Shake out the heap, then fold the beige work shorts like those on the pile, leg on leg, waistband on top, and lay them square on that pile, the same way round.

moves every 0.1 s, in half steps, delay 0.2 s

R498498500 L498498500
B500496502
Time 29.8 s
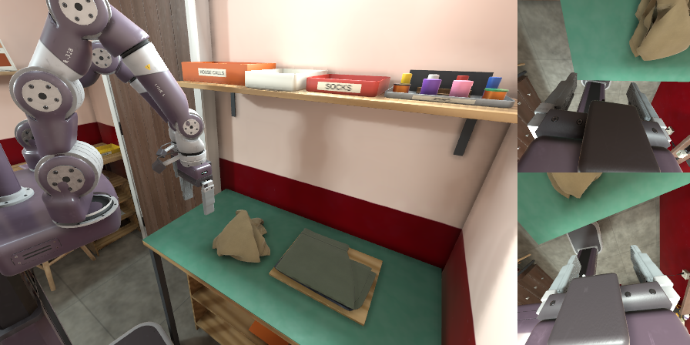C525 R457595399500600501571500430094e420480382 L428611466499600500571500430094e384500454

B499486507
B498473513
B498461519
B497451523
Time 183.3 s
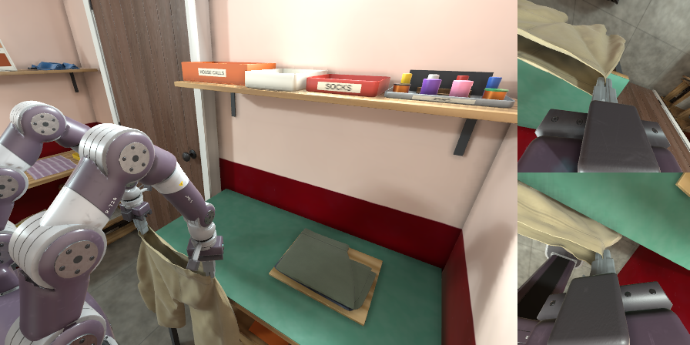C525 R464651387503600505600496506002e440536349 L392651435504600505409501540002e366536401

R498528498494492503500e514522523 L498530498
R498516498e509514513 L498516498498500502500
R500504498e504506504
Re502500500
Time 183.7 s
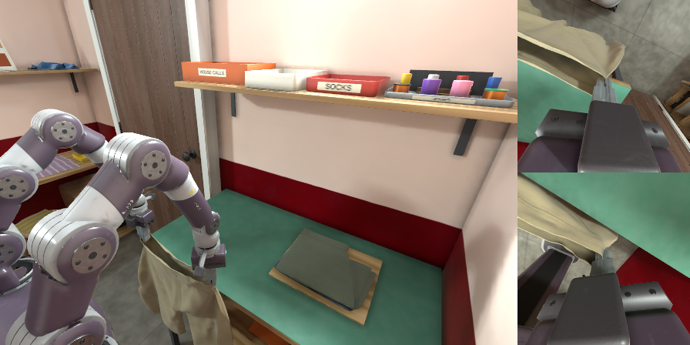C525 R464660386500600500599500513002e444542355 L392659435501600501409500541002e370542406

L500498498
hold
hold
hold
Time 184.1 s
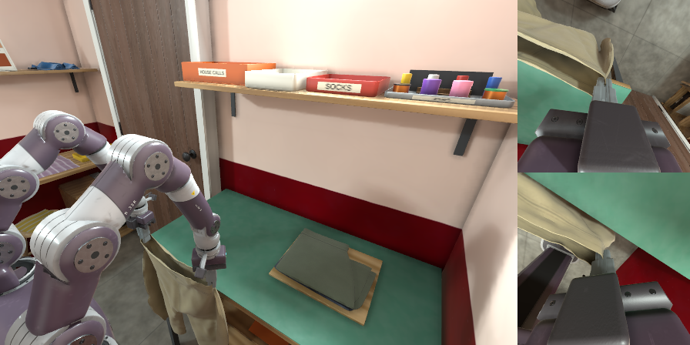C525 R464660386500600500599500513002e445542355 L392660435500600500409500541002e371542407

hold
hold
hold
hold
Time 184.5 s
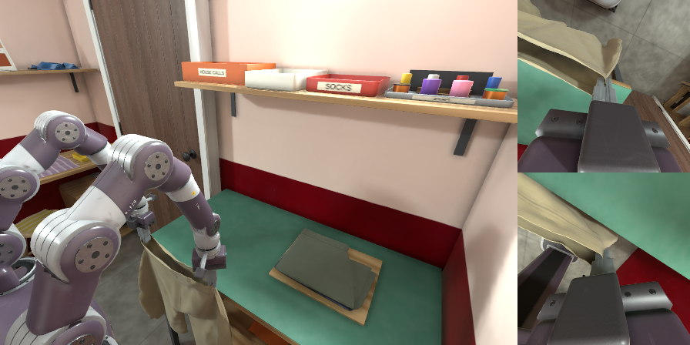C525 R464660386500600500599500513002e445542355 L392660435500600500409500541002e371542407

hold
hold
hold
hold
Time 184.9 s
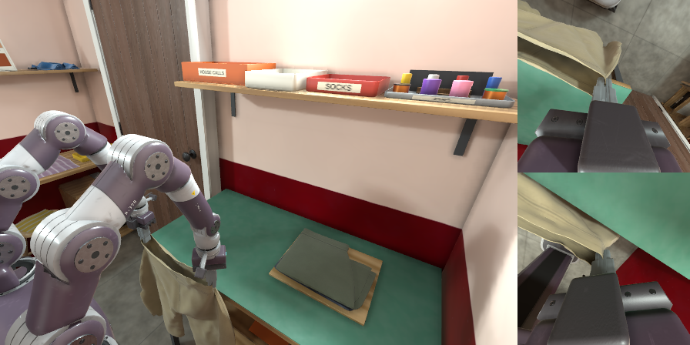C525 R464660386500600500599500513002e445542355 L392660435500600500409500541002e371542407

hold
hold
hold
hold
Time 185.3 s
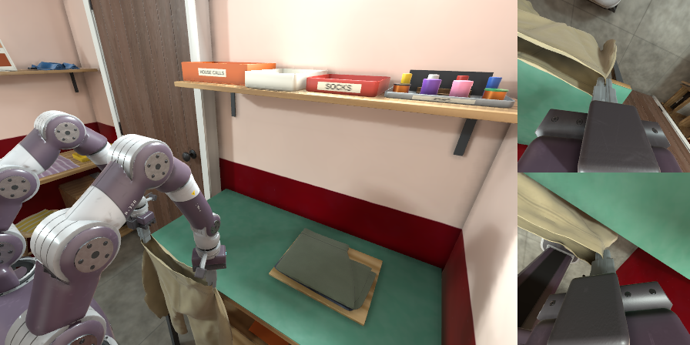C525 R464660386500600500599500513002e445542355 L392660435500600500409500541002e371542407

hold
hold
hold
hold
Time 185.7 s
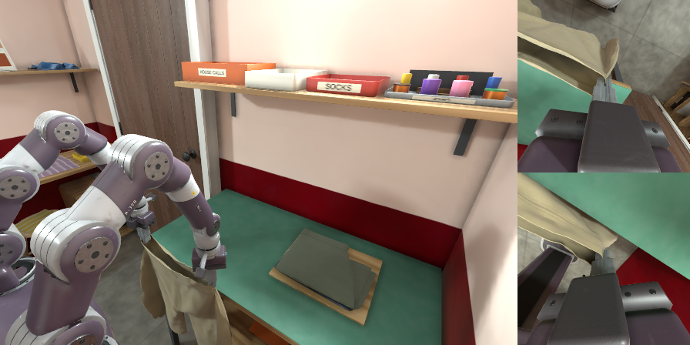C525 R464660386500600500599500513002e445542355 L392660435500600500409500541002e371542407

hold
hold
hold
hold
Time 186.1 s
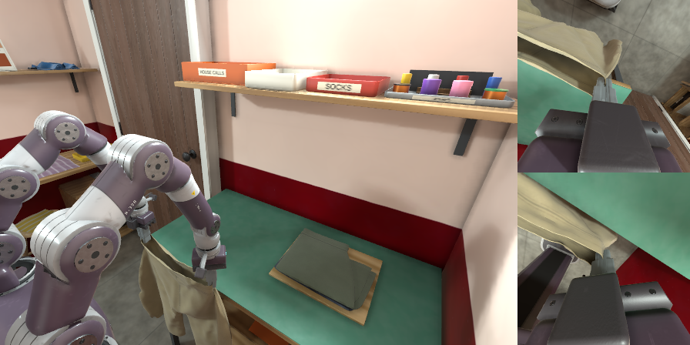C525 R464660386500600500599500513002e445542355 L392660435500600500409500541002e371542407

hold
hold
hold
hold
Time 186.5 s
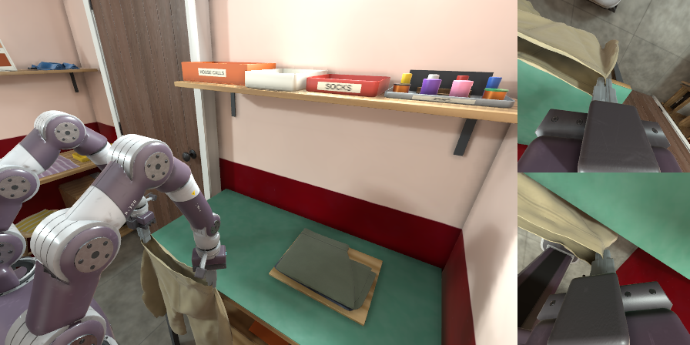C525 R464660386500600500599500513002e445542355 L392660435500600500409500541002e371542407

hold
hold
hold
hold
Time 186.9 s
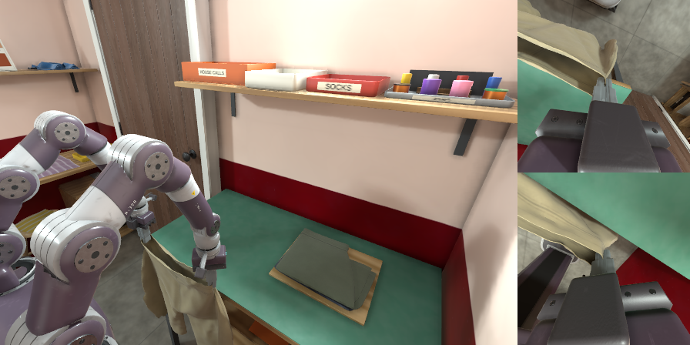C525 R464660386500600500599500513002e445542355 L392660435500600500409500541002e371542407

hold
hold
hold
hold
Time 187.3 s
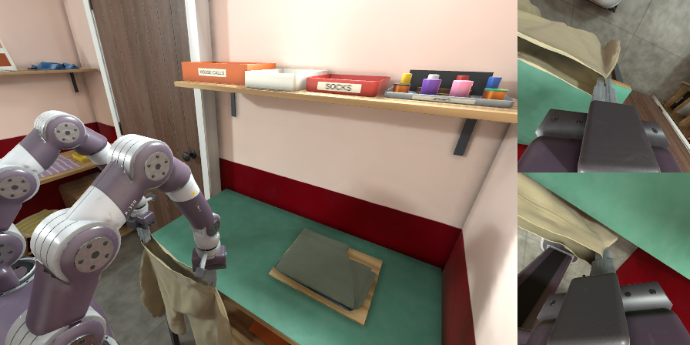C525 R464660386500600500599500513002e445542355 L392660435500600500409500541002e371542407

hold
hold
hold
hold
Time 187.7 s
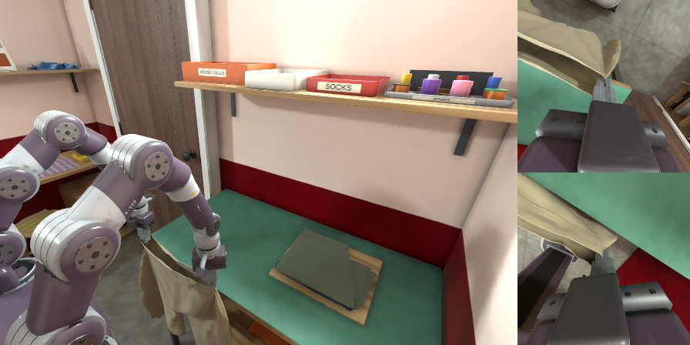C525 R464660386500600500599500513002e445542355 L392660435500600500409500541002e371542407

hold
hold
hold
hold
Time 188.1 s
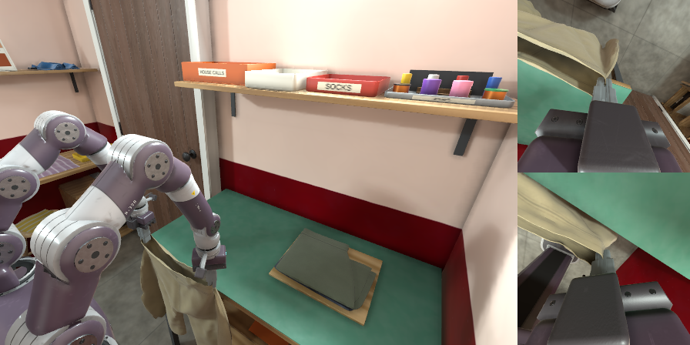C525 R464660386500600500599500513002e445542355 L392660435500600500409500541002e371542407

hold
hold
hold
hold
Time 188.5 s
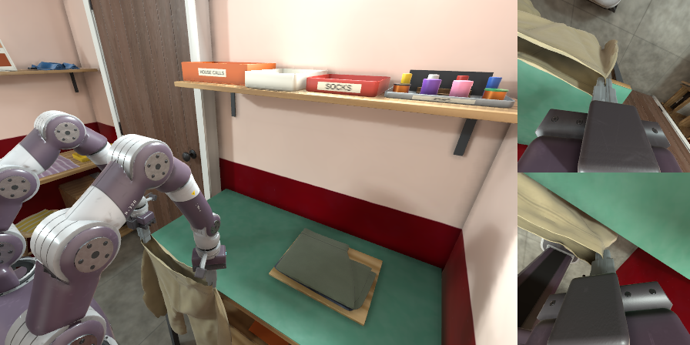C525 R464660386500600500599500513002e445542355 L392660435500600500409500541002e371542407

hold
hold
hold
hold
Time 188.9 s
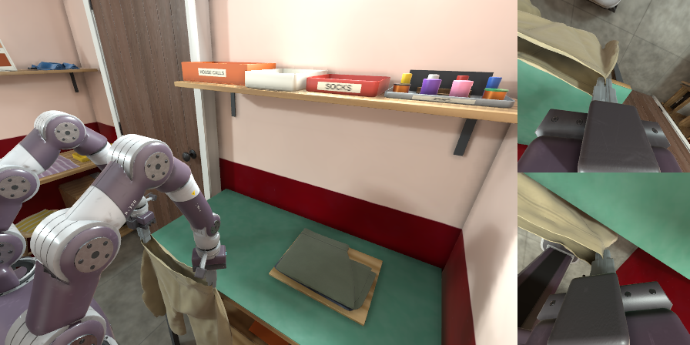C525 R464660386500600500599500513002e445542355 L392660435500600500409500541002e371542407

hold
hold
hold
hold
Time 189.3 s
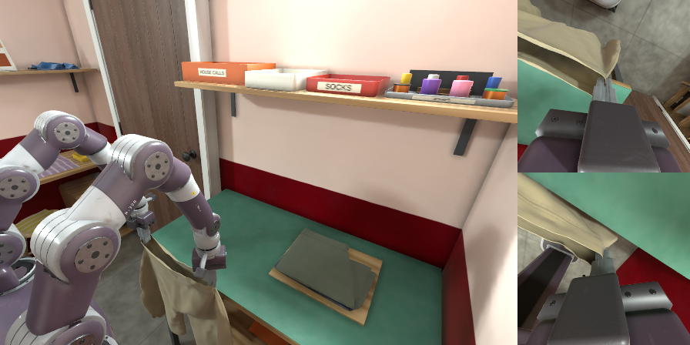C525 R464660386500600500599500513002e445542355 L392660435500600500409500541002e371542407

hold
hold
hold
hold
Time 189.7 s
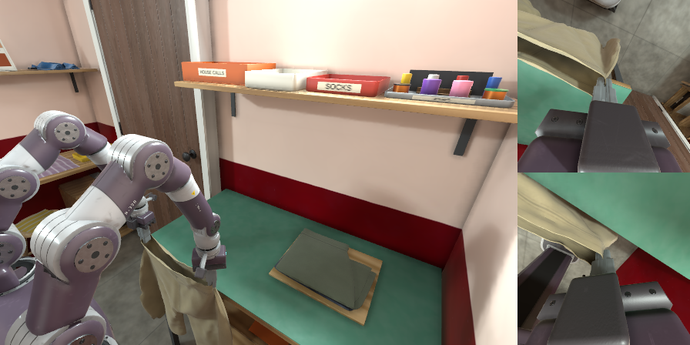C525 R464660386500600500599500513002e445542355 L392660435500600500409500541002e371542407

hold
hold
hold
hold
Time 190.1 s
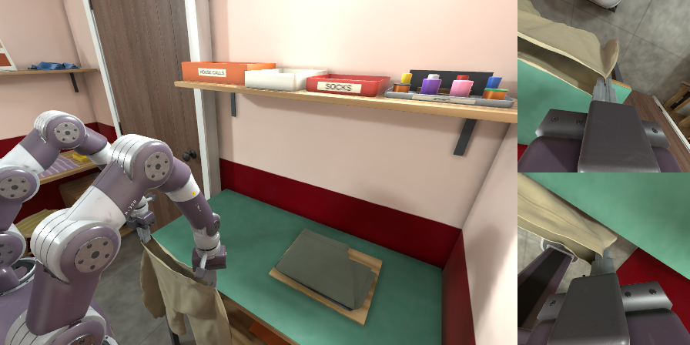C525 R464660386500600500599500513002e445542355 L392660435500600500409500541002e371542407

hold
hold
hold
hold
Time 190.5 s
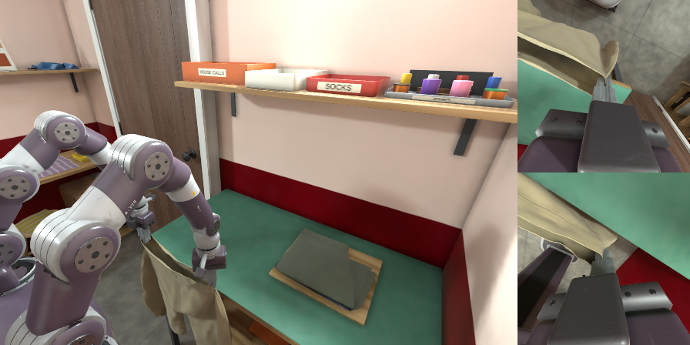C525 R464660386500600500599500513002e445542355 L392660435500600500409500541002e371542407

hold
hold
hold
hold
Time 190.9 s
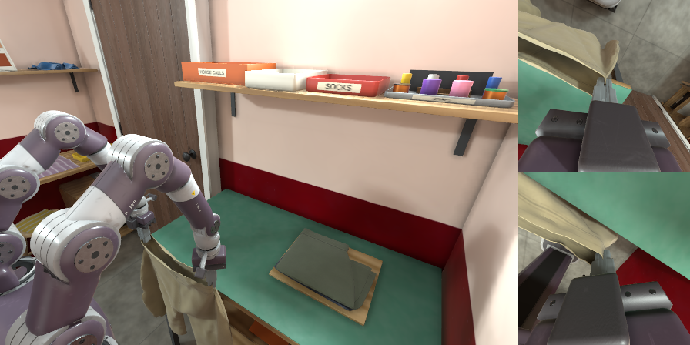C525 R464660386500600500599500513002e445542355 L392660435500600500409500541002e371542407

hold
hold
hold
hold
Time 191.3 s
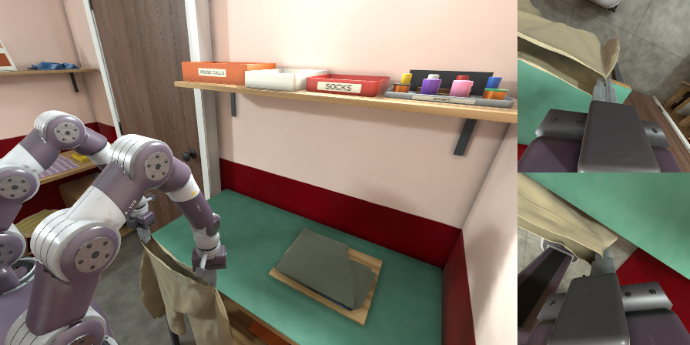C525 R464660386500600500599500513002e445542355 L392660435500600500409500541002e371542407

hold
hold
hold
hold
hold
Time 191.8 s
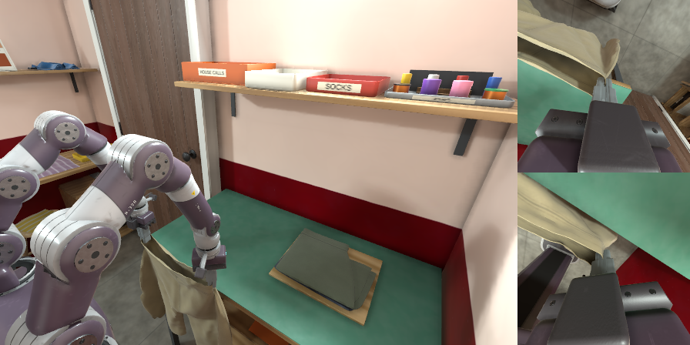C525 R464660386500600500599500513002e445542355 L392660435500600500409500541002e371542407

hold
hold
hold
hold
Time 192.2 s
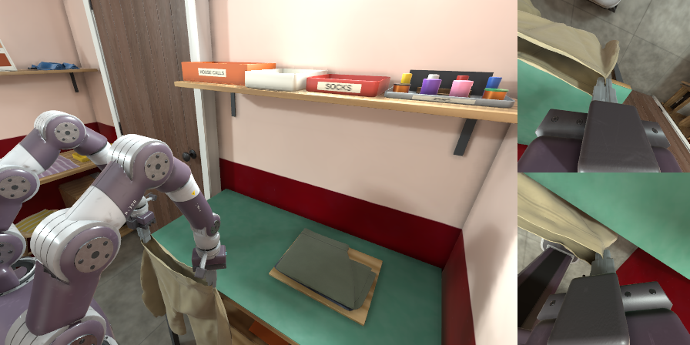C525 R464660386500600500599500513002e445542355 L392660435500600500409500541002e371542407

hold
hold
hold
hold
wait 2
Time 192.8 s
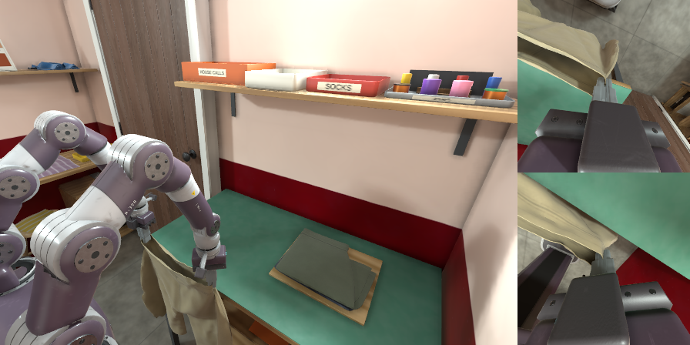C525 R464660386500600500599500513002e445542355 L392660435500600500409500541002e371542407

hold
hold
hold
hold
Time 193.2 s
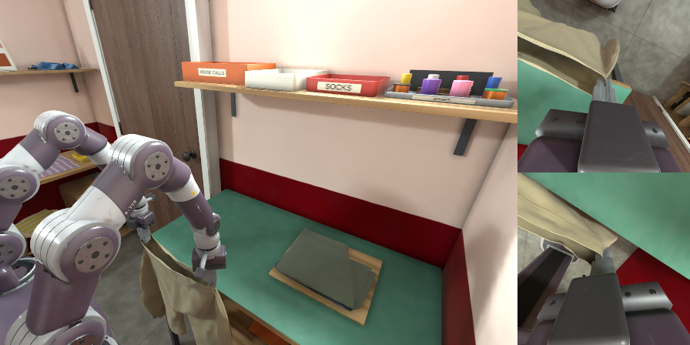C525 R464660386500600500599500513002e445542355 L392660435500600500409500541002e371542407

hold
R504498504 L501498506
R509500509 L505500514500502500500
R514502515 L508502519
R516502518 L510504521
R518502522 L515504525500500500500
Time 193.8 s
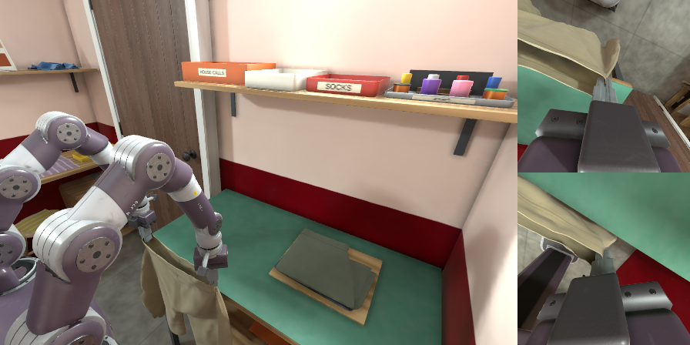C525 R465661388500600500599500513002e445543356 L393661437500600500409500542002e371543408

R521502526 L517504530
R523502532 L522504534
R526502538 L524504538
R528502539 L526502540
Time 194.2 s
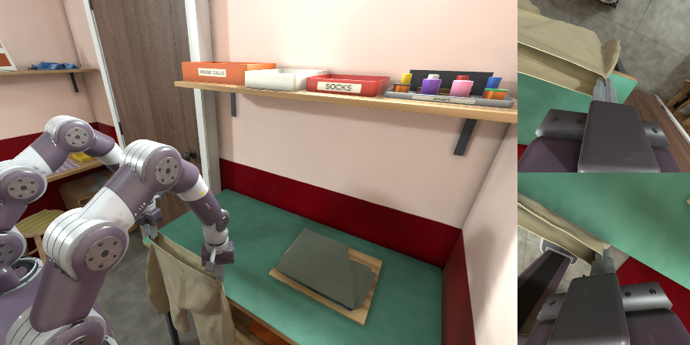C525 R469662393500600500599500513002e448546359 L396662443500600499409500542002e373546411

R530502541 L526502542
R530500539 L526502542
R528500537 L526502540
R526500536 L526500538
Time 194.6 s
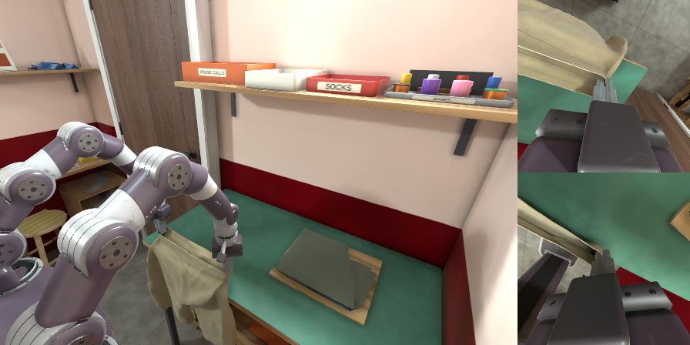C525 R475663402499600499599501513002e451551363 L402663452500600499409500542002e376552415

R523502532 L522500534
R521498528 L519498528
R516498520 L514498523
R514498519 L512498521
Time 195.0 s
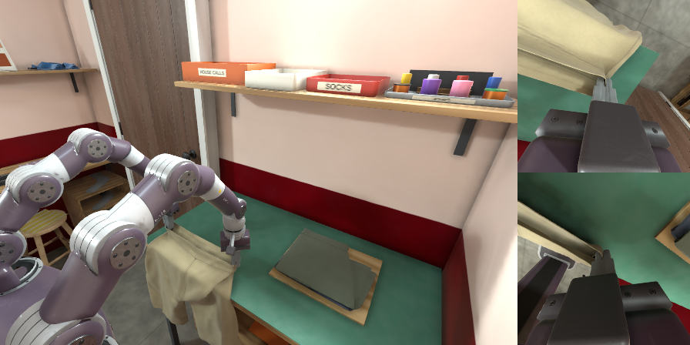C525 R481664410499600499599501514002e453556367 L407664460500600499409500542002e378557419

R512498515 L510498515
R507498509 L505498510
R502498502
hold
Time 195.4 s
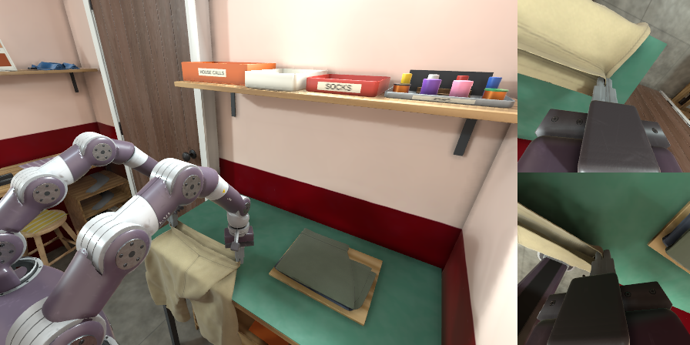C525 R483664413500600500599501514002e455560369 L410664463500600499409500542002e379560421

hold
hold
hold
hold
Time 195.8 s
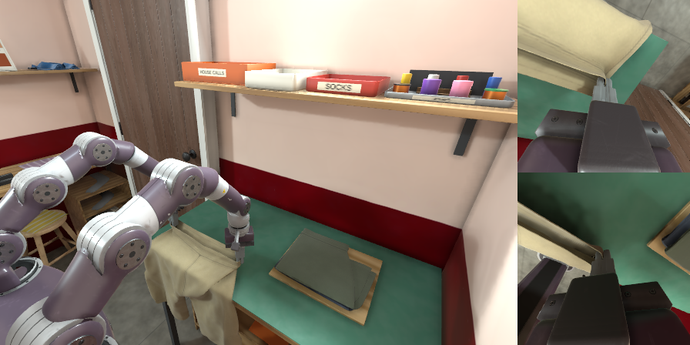C525 R483664414500600500599500514002e455560369 L410664464500600499409500542002e379561421

hold
hold
hold
hold
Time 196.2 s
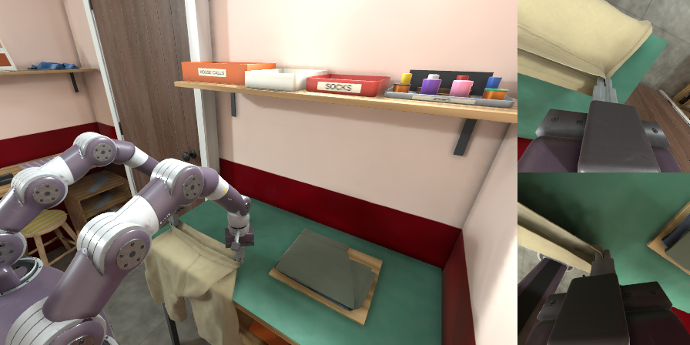C525 R483664414500600500599500514002e455560369 L410664464500600499409500542002e379561421

hold
hold
hold
hold
